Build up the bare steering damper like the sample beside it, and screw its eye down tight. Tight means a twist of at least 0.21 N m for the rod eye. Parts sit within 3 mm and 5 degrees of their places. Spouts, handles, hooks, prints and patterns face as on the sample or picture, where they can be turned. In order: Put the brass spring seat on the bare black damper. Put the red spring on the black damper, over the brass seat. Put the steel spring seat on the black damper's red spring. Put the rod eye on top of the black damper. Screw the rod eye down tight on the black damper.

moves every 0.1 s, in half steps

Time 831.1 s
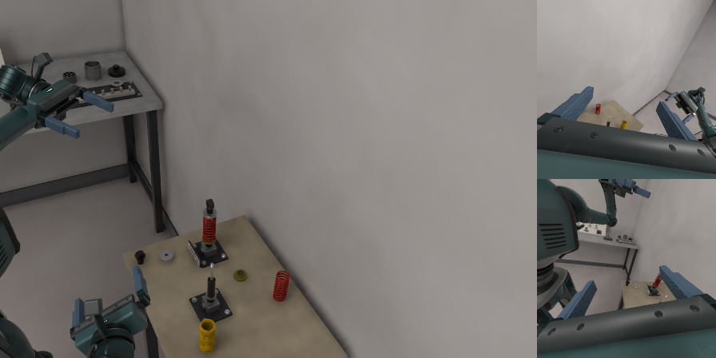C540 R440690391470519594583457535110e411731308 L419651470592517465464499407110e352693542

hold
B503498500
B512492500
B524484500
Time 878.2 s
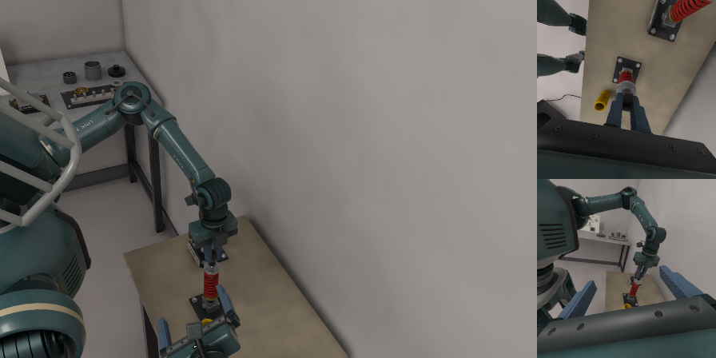C540 R480690383470519594583457535110e451731300 L485737452500600498585501552014e432656500

L500510500
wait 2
L499504502
L500506500
hold
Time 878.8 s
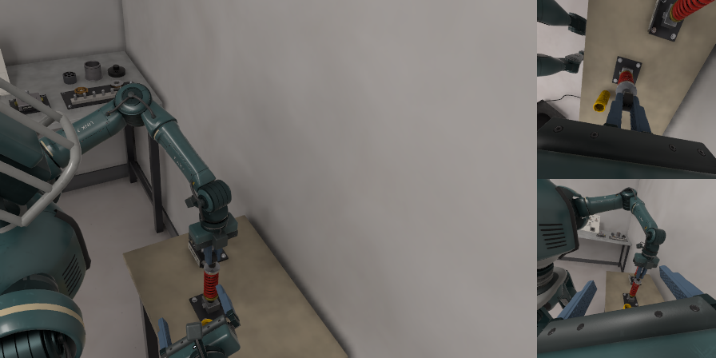C540 R480690383470519594583457535110e451731300 L485738452500600499585501553014e433656500

hold
L499506502500528500500
L499506502500558500500
L499506502500582500500
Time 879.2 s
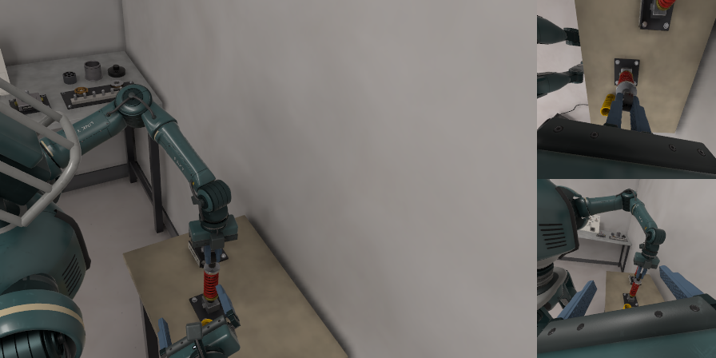C540 R480690383470519594583457535110e451731300 L485738452500600498597501526014e433658501

L500506500500602500500
L500506500500608500500
L501506502500610500500
L502504501500612500500
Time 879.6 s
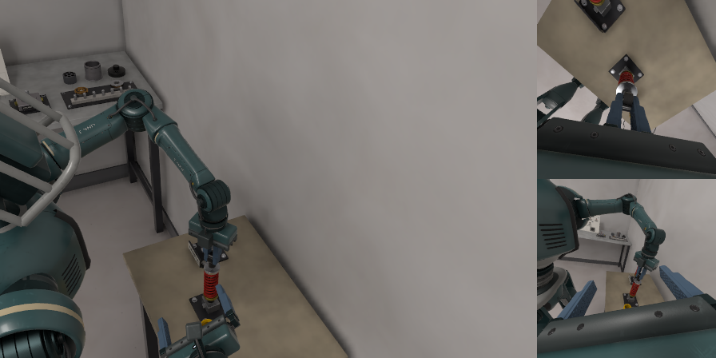C540 R479690383470519594583457535110e451731300 L484739452499600498585500448014e433662503

L502504501500610500500
L504504501500610500500
L504504501500610500500e501512504
L504504499500610500500
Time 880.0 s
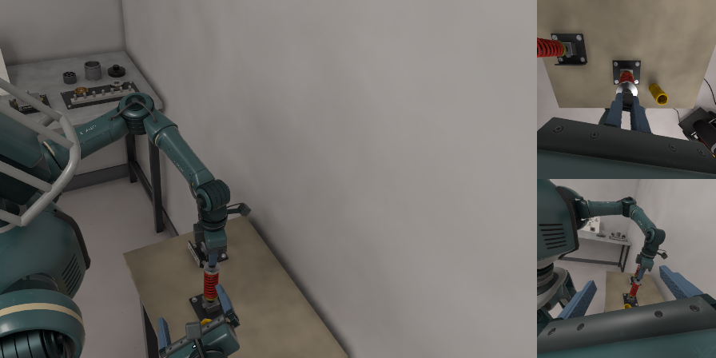C540 R479690383470519594583457535110e451731300 L484739453499600498519498402014e433666505

L504502499500612500500
L507502498500610500500
L507502498500610500500
L505502497501610498500
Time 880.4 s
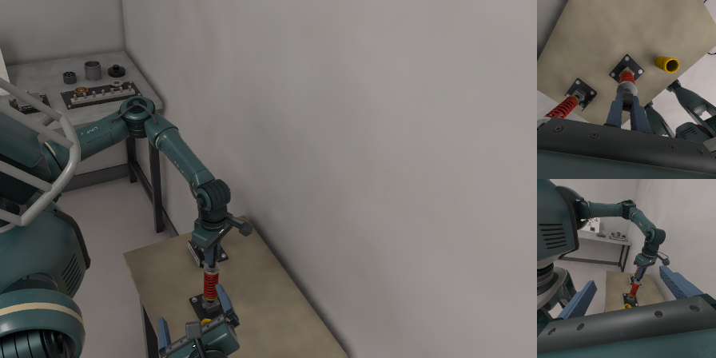C540 R479690383470519593583457535110e451731300 L484739453499600498440498420014e433669506

L506502495501612498500
L506502495500612500500e502506499
L506500494500612500500
L504500493500612500500
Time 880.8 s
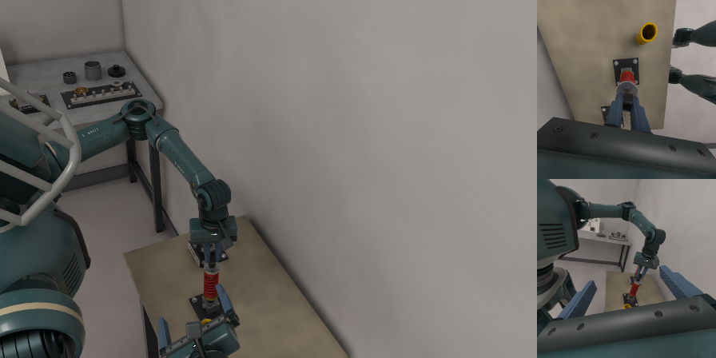C540 R479690383470519593583457535110e451731300 L484739453499600499401499490014e433671506

L504500493498612499500
L504500493498612499500
L502500492498610499500
L502500492500610500500
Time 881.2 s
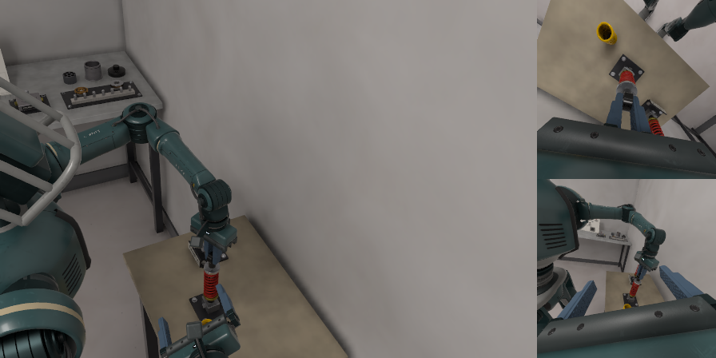C540 R480690383470519594583457535110e451731300 L485739453499600499426500567014e433674507

L502498492500612500500e503504497
L500498494500610500500e500502500
L500498494500610500500
L500498494500612500500
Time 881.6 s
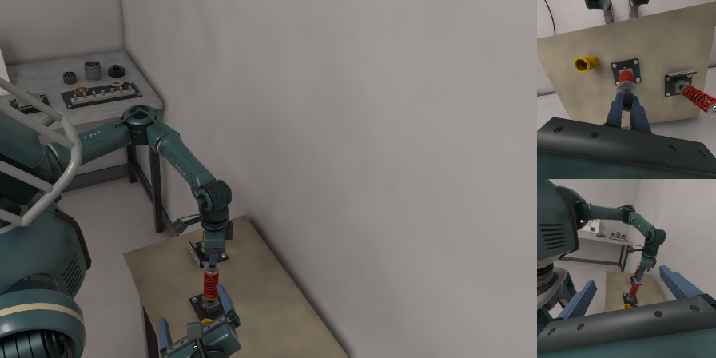C540 R480690383470519594583457535110e451731300 L485739453499600499499501600014e433675507

L499498496500610500500
L499498496500594500500
L499498496500572500529
L499498496500540500500
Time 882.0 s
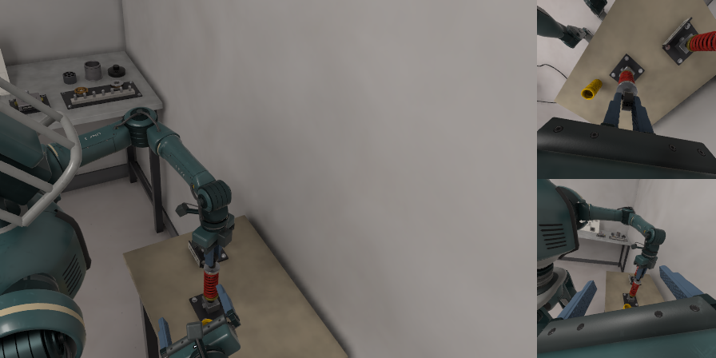C540 R480690383470519594583457535110e451731300 L485739452499600498558502582024e434677507

hold
hold
hold
hold
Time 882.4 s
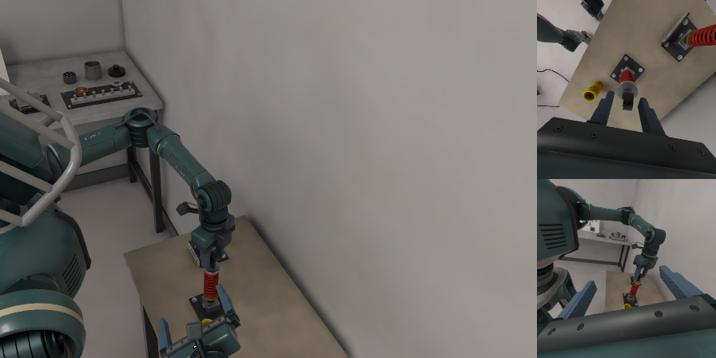C540 R480690383470519594583457535110e451731300 L485739452499600498559502580043e434677507

L500500500500496500500
L500500500500474500500
L499500502500446500500e501490498
L500500500500418500500
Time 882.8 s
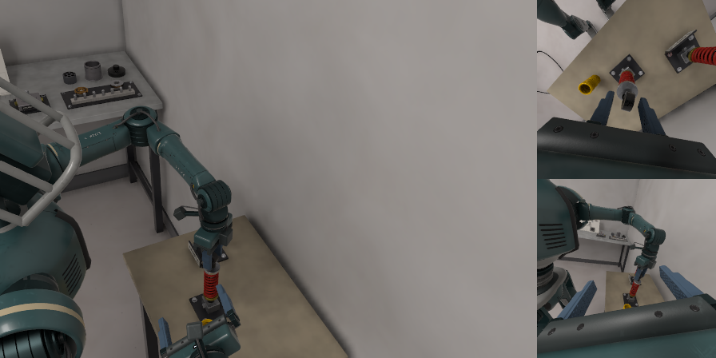C540 R480690383470519594583457535110e451731300 L485739453499600499534502594043e434676507

L500500500498400499500
L502500501498392499500
L502500501500392500500
L500500500500390500500e501488496
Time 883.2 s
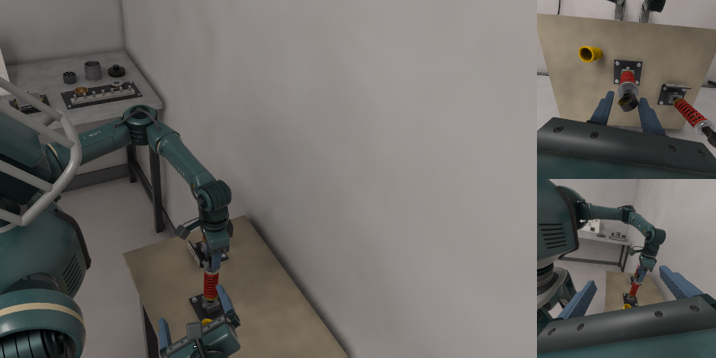C540 R480690383470519594583457535110e451731300 L485739452500600498455501589043e434675507

L500500500500392500500
L498500499500392500500
L500500500498390499500
L500500500498392499500e498488499
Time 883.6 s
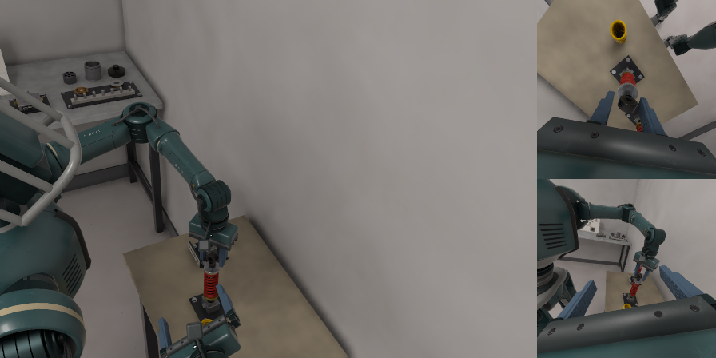C540 R480690383470519594583457535110e451731300 L485739452500600498404500528043e434673506

L499500502500390500500
L500500500500390500500
L500500500498392499500
L500500500498390499500e499486498
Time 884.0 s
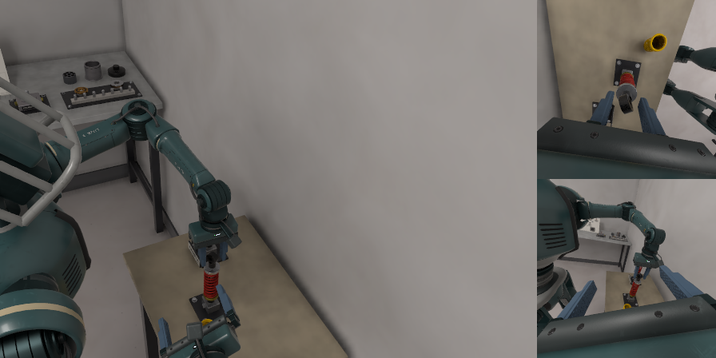C540 R480690383470519594583457535110e451731300 L485739452500600498415499448043e433671506

L499500502499392502500
L500500500499392502500
L500500500500392500500
L500500500500392500500e500482494
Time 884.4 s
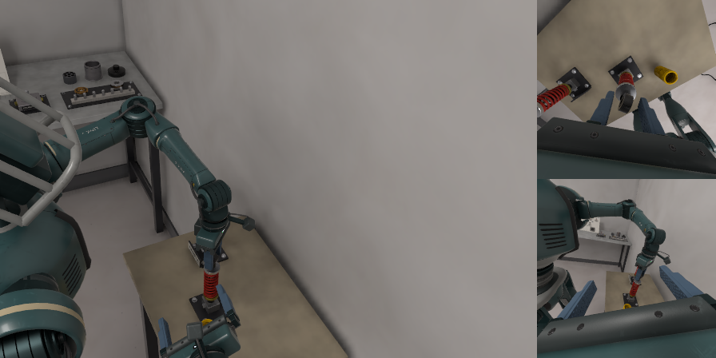C540 R480690383470519594583457535110e451731300 L485739453499600498481498402043e433668505

L500500500500392500500
L500500500500392500500
L500500500500390500500
L500500500500392500500
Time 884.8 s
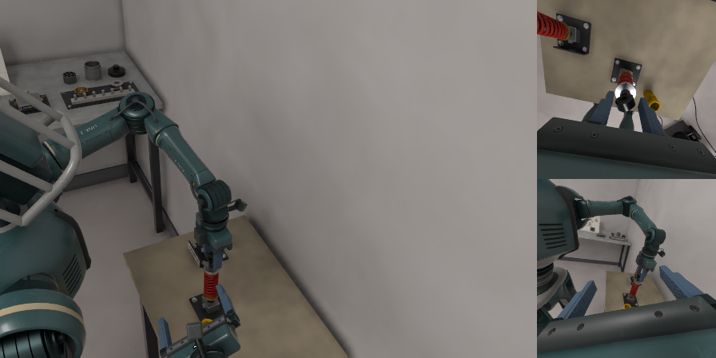C540 R480690383470519594583457535110e451731300 L485739452500600498559499420043e433665504

L498500499500394500500e498480493
L500500500500392500500
L500500500500390500500
L500500500500394500500
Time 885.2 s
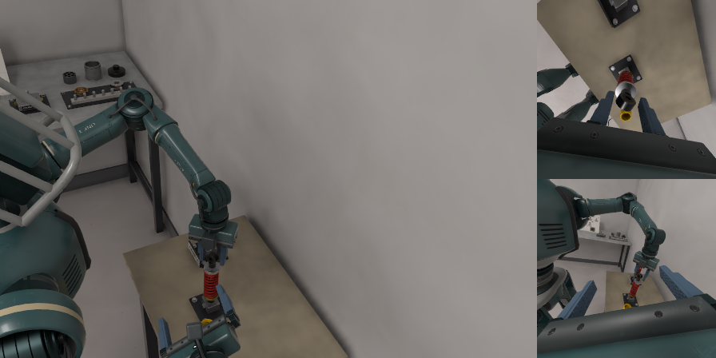C540 R480690383470519594583457535110e451731300 L485739452500600498599500489043e433661502

L500500500500396500500
L500500500500408500500e499480489
L499500502500422500500
L498500499499430502460e497454470
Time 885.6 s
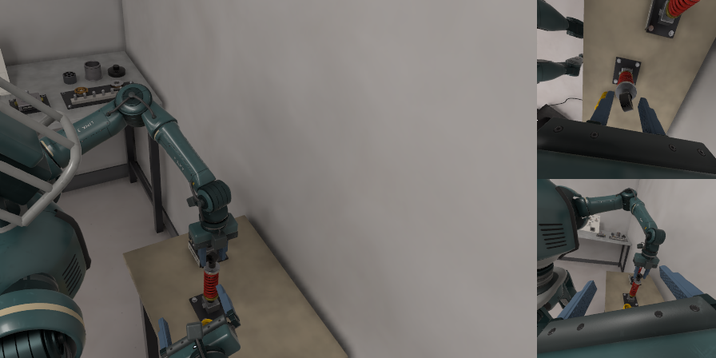C540 R480690383470519594583457535110e451731300 L485739452499600498585501553043e433657500

L494502498499440502460e494406423
L498500501500446500460
L501498504500456500467
L503498505500476500500
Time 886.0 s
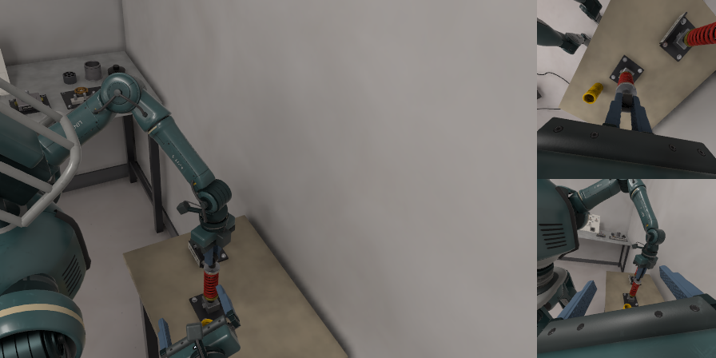C540 R480690383470519594583457535110e451731300 L485739452500600498560502580014e432639482

hold
hold
hold
L500500500500528500500e501502504
L500500500500558500500
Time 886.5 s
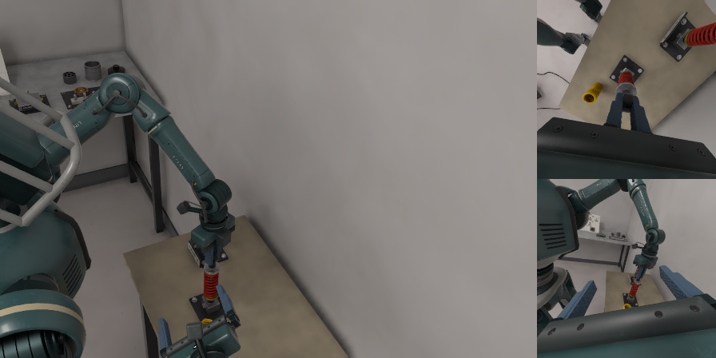C540 R480690383470519594583457535110e451731300 L485739452500600498561502579014e432638481

L500500500500584500500
L498500499500600500500
L499500498500608500500e504550562
L501500498500608500500e505560566
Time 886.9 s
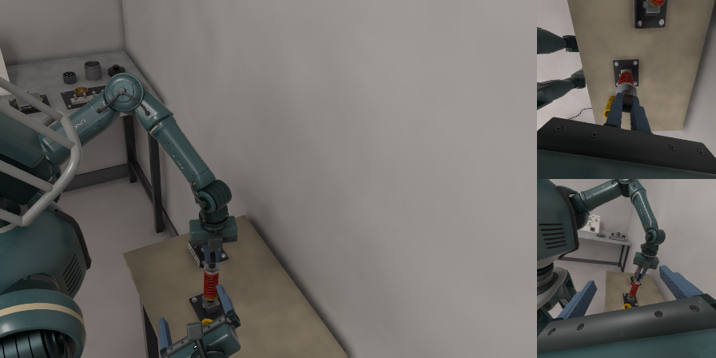C540 R480690383470519594583457535110e451731300 L485739453500600499599501514014e432644490

L501498498498608499500
L501498498498608499500
L501498498499608502500
L501498498499608502500
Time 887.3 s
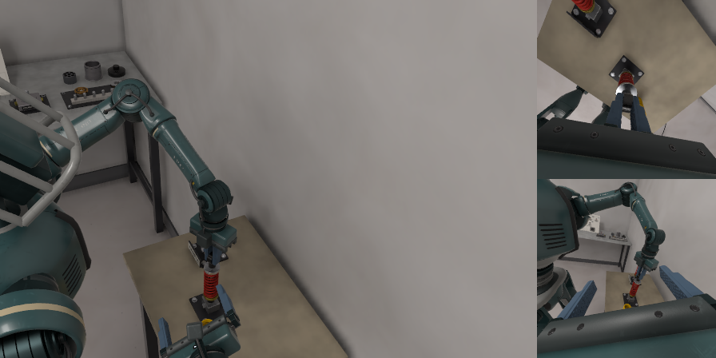C540 R480690383470519594583457535110e451731300 L485739453500600499577499436014e433653497

L501498498499608502500
L501498498499610502500
L501498498499608502500
L501498498500608500500e501516509
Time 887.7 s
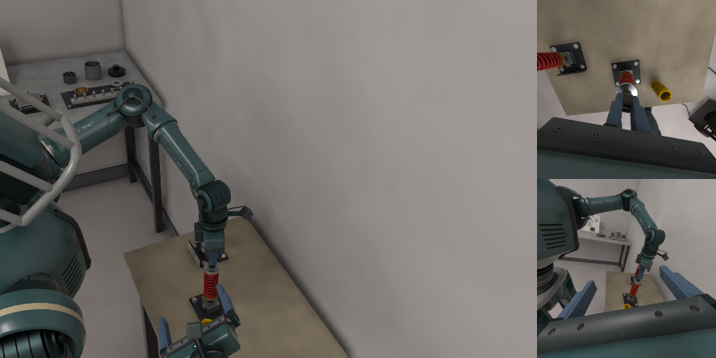C540 R480690383470519594583457535110e451731300 L485739453500600498506498400014e433658501

L501498498500608500500
L501498496500608500500
L501498496500610500500
L501498496500610500500
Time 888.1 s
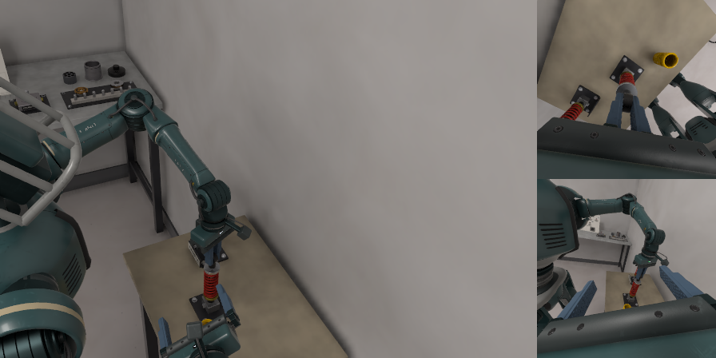C540 R480690383470519593583457535110e451731300 L485739453500600498430498429014e433662503

L501498496500608500500e501512504
L501498496500608500500
L501498496500610500500
L501498496500608500500
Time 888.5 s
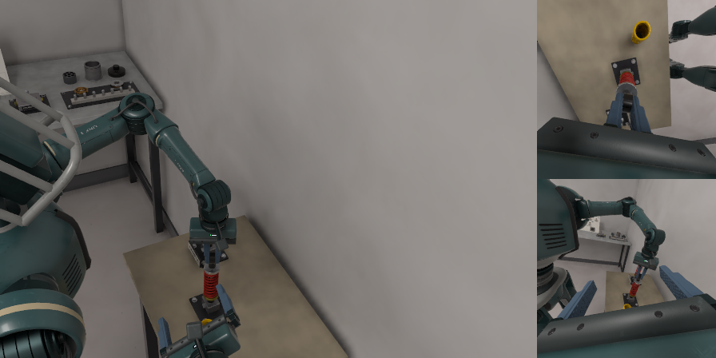C540 R480690383470519594583457535110e451731300 L484739453499600498400499503014e433666505

L501498496501608498500
L501498496501610498500e502506501
L503498497501610498500
L503498497501608498500
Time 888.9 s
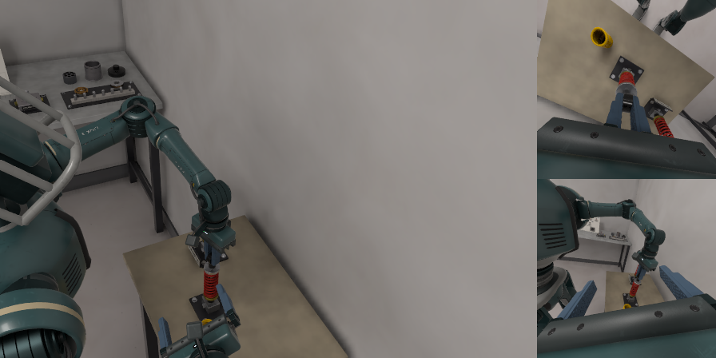C540 R480690383470519594583457535110e451731300 L484739453499600498427501568014e433669505

L503498497501608498500
L503498497501608498500
L503498497501610498500
L503498497501606498500e500502500
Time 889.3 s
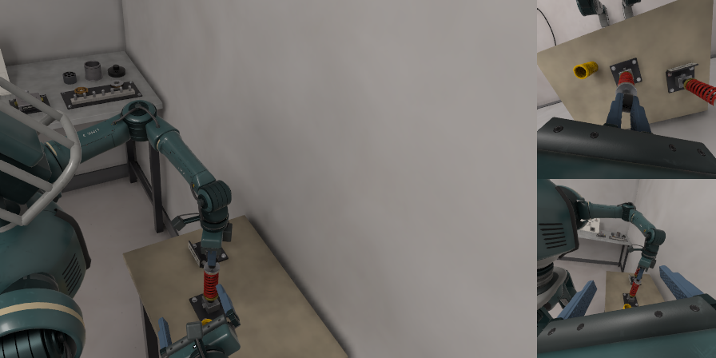C540 R480690383470519594583457535110e451731300 L484739453499600498511502599014e433672506

L503498497499590498500
L504498495499568498529
L504498495501538498500
L501498496501514498500
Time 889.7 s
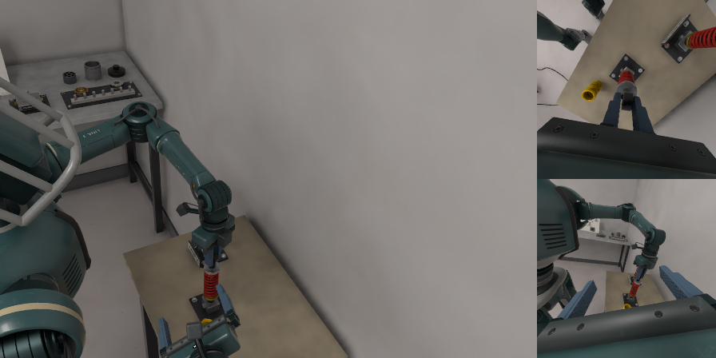C540 R480690383470519594583457535110e451731300 L485739452499600499559502581024e434672506

hold
hold
hold
L500500500500494500500
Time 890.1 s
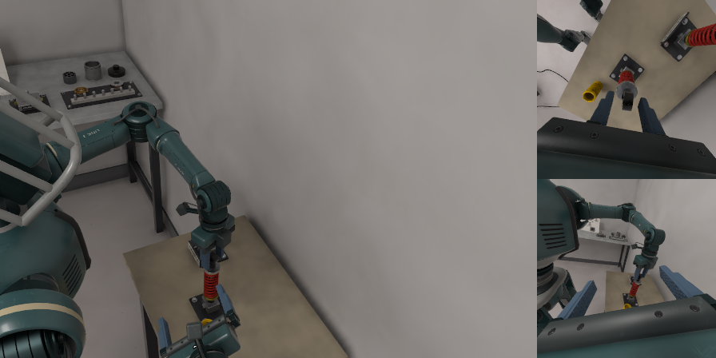C540 R480690383470519594583457535110e451731300 L485739452500600499560501580043e434672506

L500500500500472500500
L500500500498446499500
L500500500498420499500
L500500500499400502500e502488494
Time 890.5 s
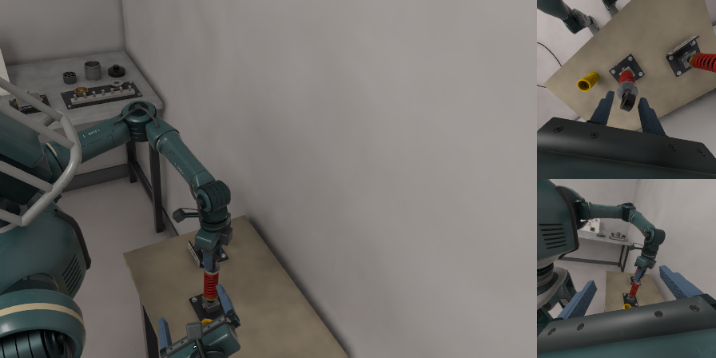C540 R480690383470519594583457535110e451731300 L485739453500600498525502597043e433672506

L500500500499392502500
L500500500500390500500
L500500500500390500500
L500500500500392500500e499484496
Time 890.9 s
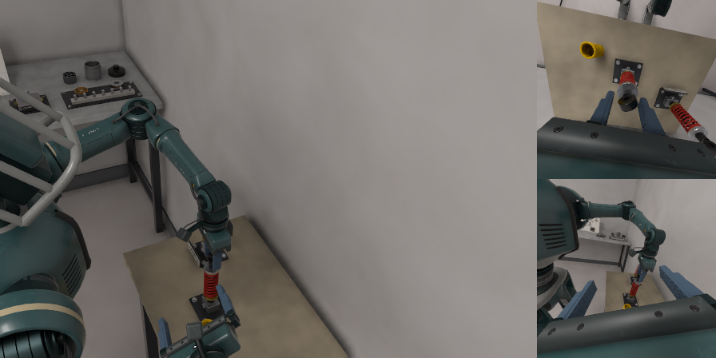C540 R480690383470519594583457535110e451731300 L485739452499600498446501584043e433670505

L500500500500390500500
L500500500498392499500
L500500500498394499500
L500500500500392500500e500482494
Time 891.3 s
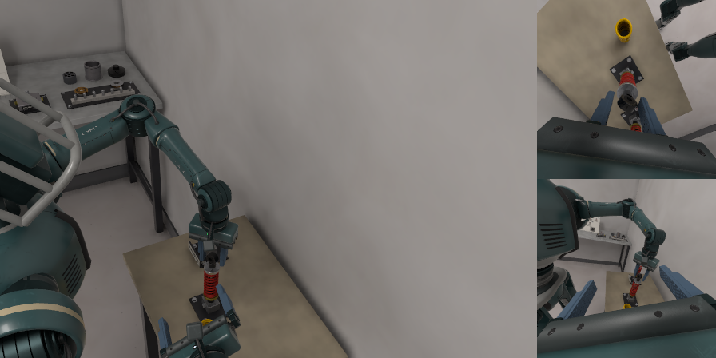C540 R480690383470519594583457535110e451731300 L485739453500600498402500518043e433667505

L498500499500392500500
L500500500500390500500
L500502500500392500500e501482490
L500500500500390500500
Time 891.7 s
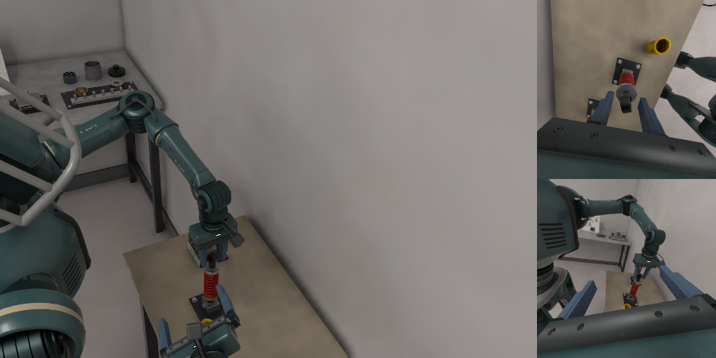C540 R480690383470519594583457535110e451731300 L485739452500600498421499439043e433663503

L500498500500392500500
L499500502500394500500
L500500500500394500500e499482491
L500500500500390500500
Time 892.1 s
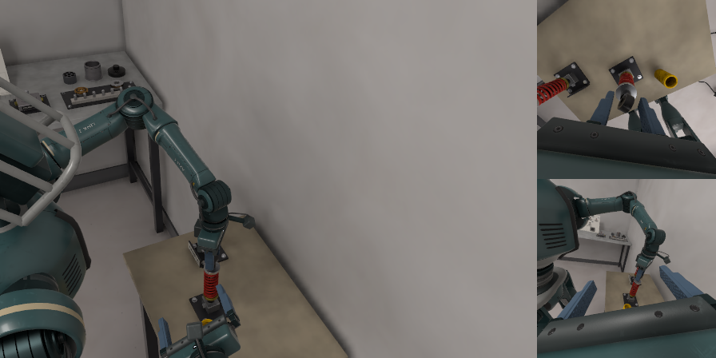C540 R480690383470519594583457535110e451731300 L485739453499600498480498402043e433659501

L500500500500390500500e498476487
L500500500500390500500
L498500499500390500500
L499500502500392500500
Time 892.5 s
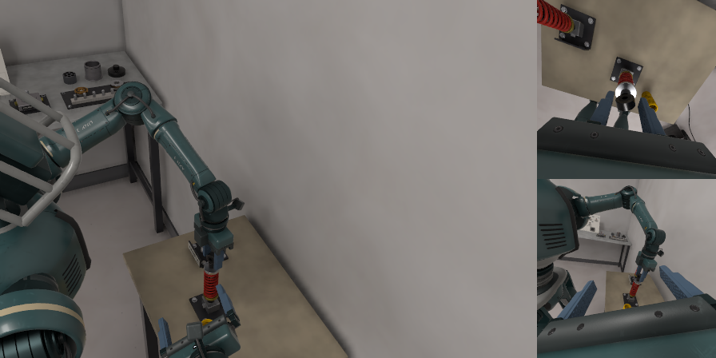C540 R480690383470519594583457535110e451731300 L485739452499600498567499426043e433654498

L499500502500392500500e500474479
L500500500500392500500
L500500500500390500500
L500500500500392500500
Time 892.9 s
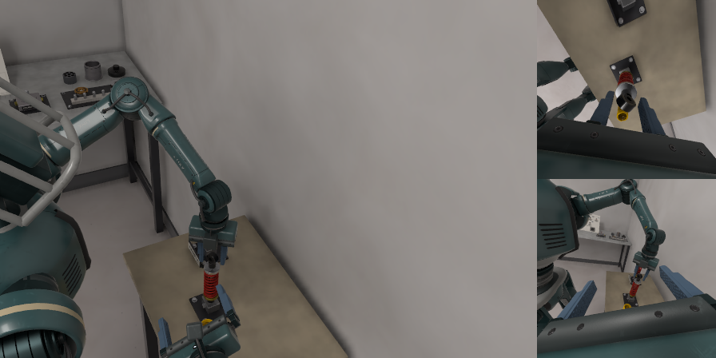C540 R480690383470519594583457535110e451731300 L485739452500600498600500499043e432649494

L500500500500392500500
L498500499500394500460
L498500499500410500460e497468461
L498500501499432502460e496450430
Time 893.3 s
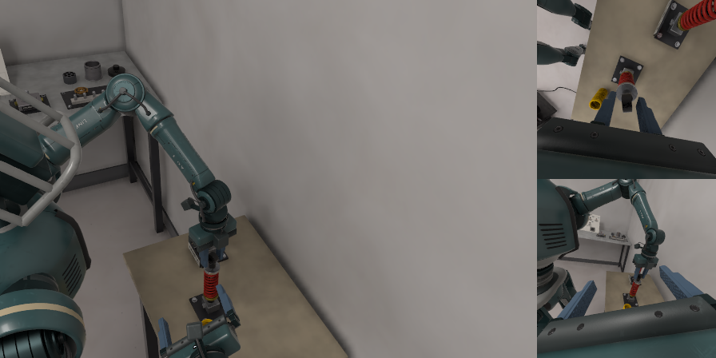C540 R480690383470519594583457535110e451731300 L485739452500600498573502569032e432643487

L499500502500462500500
hold
L500500500499498502500
hold
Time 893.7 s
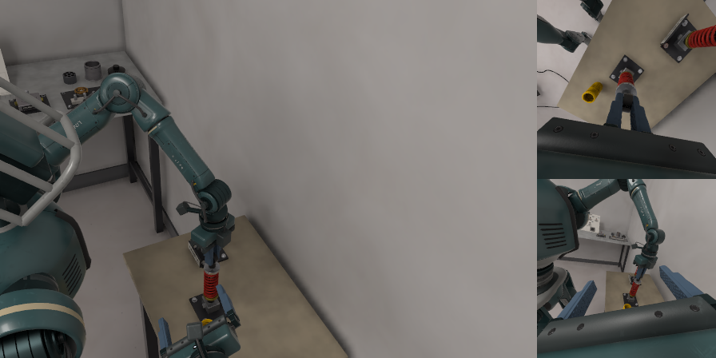C540 R480690383470519594583457535110e451731300 L485739452500600498559502580014e432638480

hold
hold
hold
L500500500500528500500
L500500500500560500500
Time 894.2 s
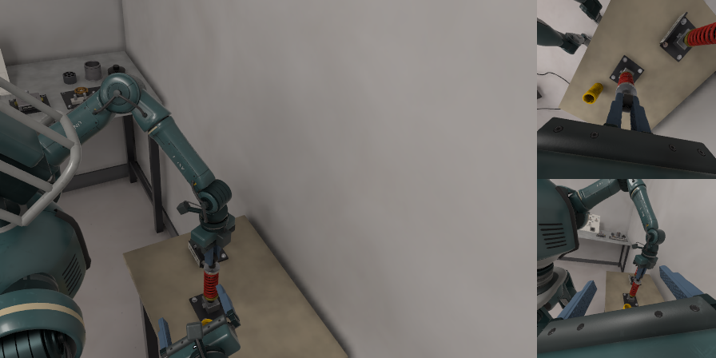C540 R480690383470519594583457535110e451731300 L485739452500600498566502575014e432638481

L500500500500582500500
L501500498500600500500
L499502498500606500500e504546556
L501500498498608499500e505554560
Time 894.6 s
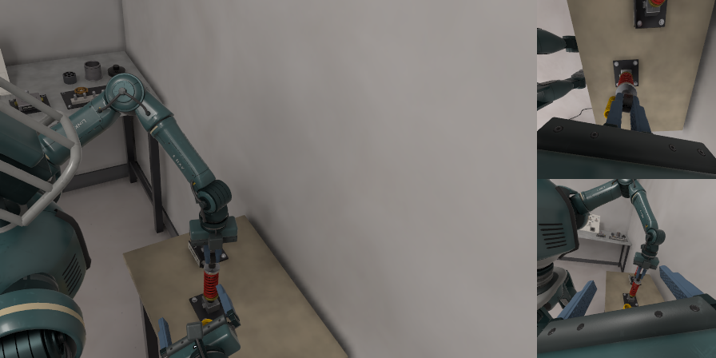C540 R480690383470519594583457535110e451731300 L485739453500600499599501514014e432645490

L501500498498608499500
L501500498500610500500
L501500498500608500500
L501500498500606500500
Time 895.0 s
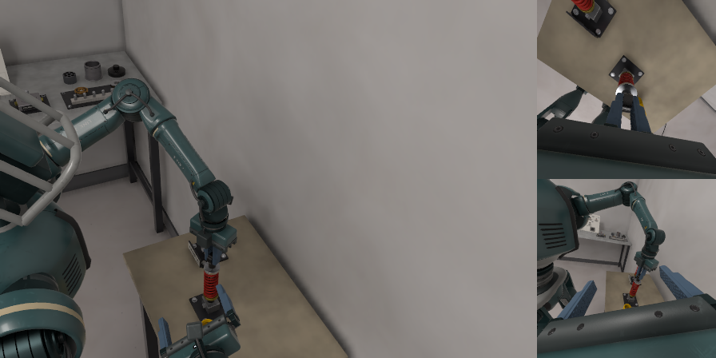C540 R480690383470519594583457535110e451731300 L485739453500600499577499436014e433652497

L501500496500608500500
L501500496499610502500
L501500498499610502500
L501500498500608500500
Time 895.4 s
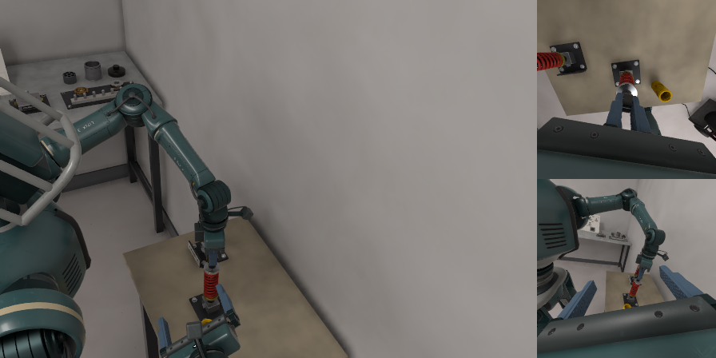C540 R480690383470519594583457535110e451731300 L485739453500600498506499400014e433658501

L501500498500610500500
L501500498500608500500
L501500498500608500500e500514506
L501500498500608500500
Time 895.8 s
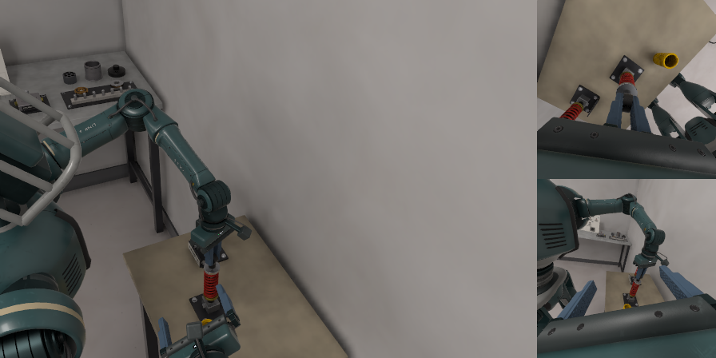C540 R480690383470519594583457535110e451731300 L485739453500600498431498428014e433662503

L501500498500610500500
L501500498500610500500
L501500498500608500500
L501500496500608500500e502508501
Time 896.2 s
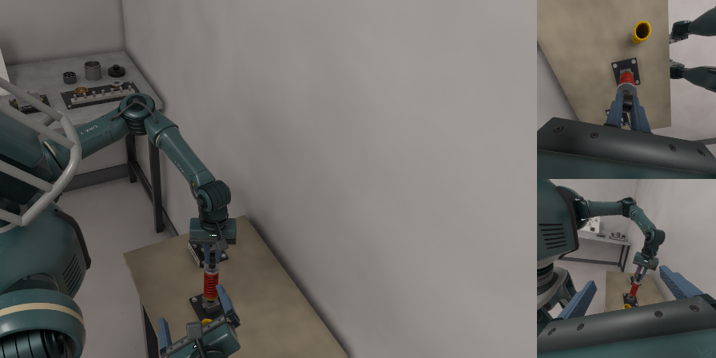C540 R480690383470519594583457535110e451731300 L484739453499600498400499502014e433666505

L503500497500610500500
L503500497501610498500
L503500497501610498500
L503500497501608498500
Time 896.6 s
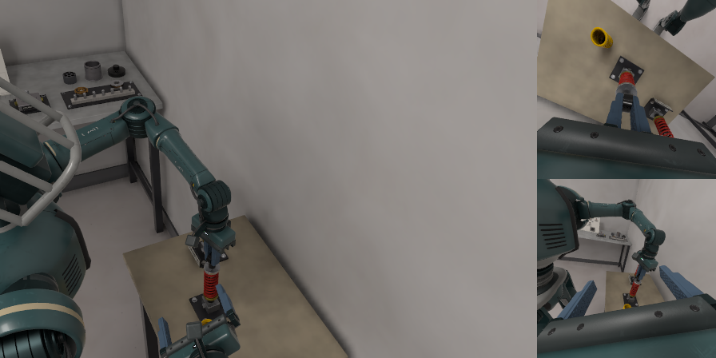C540 R480690383470519594583457535110e451731300 L484739453499600498434501575014e433669506

L503500497501608498500
L503500497501610498500e502506499
L503498497501610498500
L503498497501606498500
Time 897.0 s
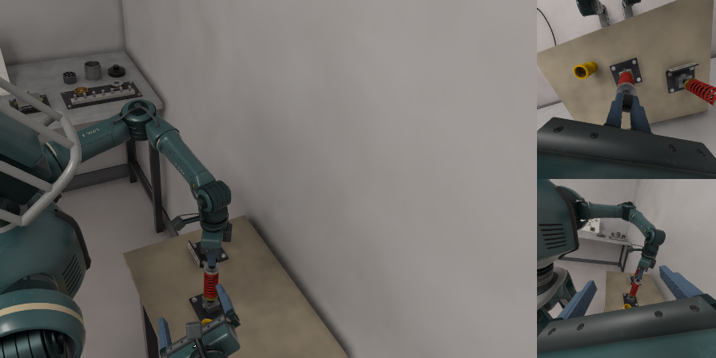C540 R480690383470519594583457535110e451731300 L484739453499600498511502599014e433671506

L504498495501590498500
L504498495501570498529
L504498495499538498500
hold
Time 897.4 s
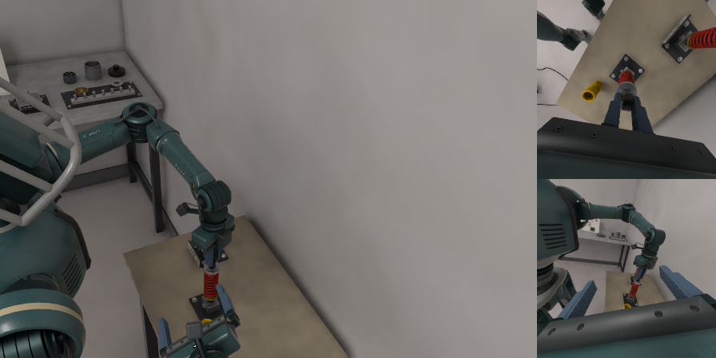C540 R480690383470519594583457535110e451731300 L485739452500600498559502581023e433673506

L500502500500502500500
hold
hold
L500500500500494500500
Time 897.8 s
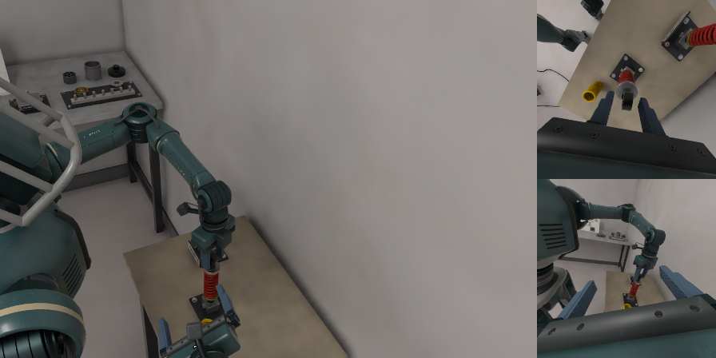C540 R480690383470519594583457535110e451731300 L485739452499600498560502580043e433673506

L500500500500472500500
L500500500500446500500e501488496
L498500499500418500500
L500500500500400500500
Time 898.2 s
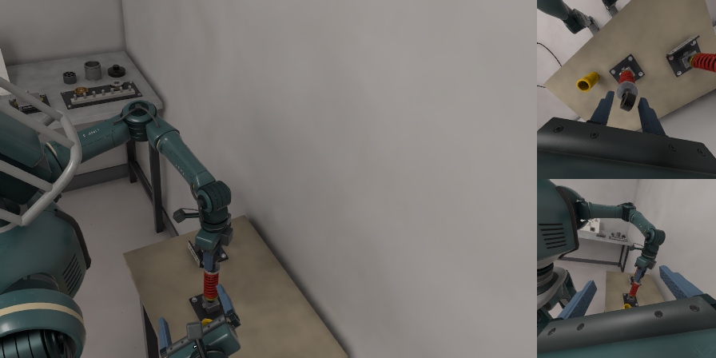C540 R480690383470519594583457535110e451731300 L485739452500600498525502597043e433671506

L500500500500392500500
L500500500500392500500e499486496
L500500500500392500500
L500500500498390499500
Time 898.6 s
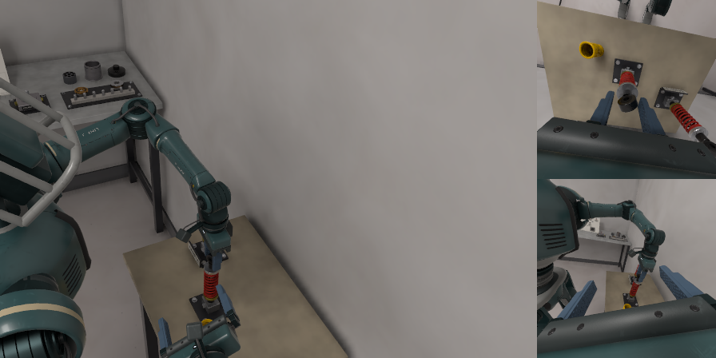C540 R480690383470519594583457535110e451731300 L485739452500600499447501585043e433669505

L500500500498390499500
L499500502499394502500e499484496
L500500500500392500500
L501498498500392500500
